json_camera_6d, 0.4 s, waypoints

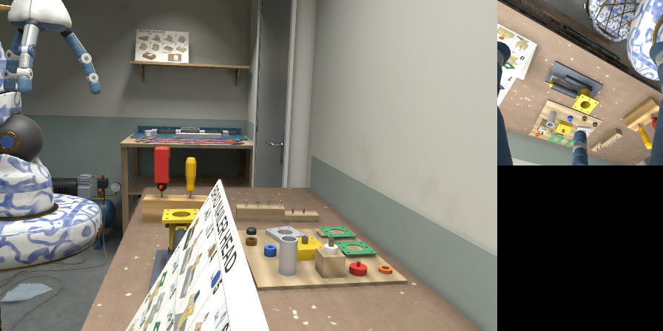R -339 -133 674, -3 98 18, -14 -18 97, 142, tips 0 -82 147, 71 41 147, -71 41 147. Base. Camera 400, 3 -98 -18
{"arm": {"position": [-0.339, -0.133, 0.674], "rotation": [-0.990, -0.009, -0.140, -0.136, -0.184, 0.974], "gripper": 0.142, "thumb": [0.000, -0.082, 0.147], "index": [0.071, 0.041, 0.147], "middle": [-0.071, 0.041, 0.147]}, "base": [0.000, 0.000, 0.000]}

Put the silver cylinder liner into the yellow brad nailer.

{"arm": {"position": [-0.328, -0.127, 0.671], "rotation": [-0.990, -0.009, -0.140, -0.136, -0.184, 0.974], "gripper": 0.142, "thumb": [0.000, -0.077, 0.147], "index": [0.066, 0.038, 0.147], "middle": [-0.066, 0.038, 0.147]}, "base": [0.000, 0.000, 0.000]}
